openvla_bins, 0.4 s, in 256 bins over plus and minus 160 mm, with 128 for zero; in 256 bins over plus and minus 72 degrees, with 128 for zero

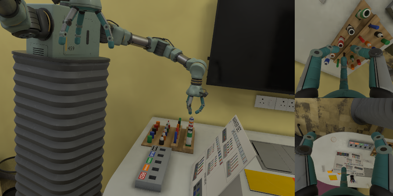R -190 -170 777, -9 97 21, 52 -14 84, 142, tips 0 -82 147, 71 41 147, -71 41 147. L 248 73 1418, -9 97 21, -57 13 -81, 31, tips 0 27 145, 19 -11 144, -19 -11 144. Base. Camera 534, 9 -97 -21

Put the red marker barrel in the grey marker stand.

128 128 128 128 128 128 255 128 128 128 128 128 128 128 128 128 128 158 146 128 129 129 81 128 128 128 128 128 128 128 128 128 128 128 128
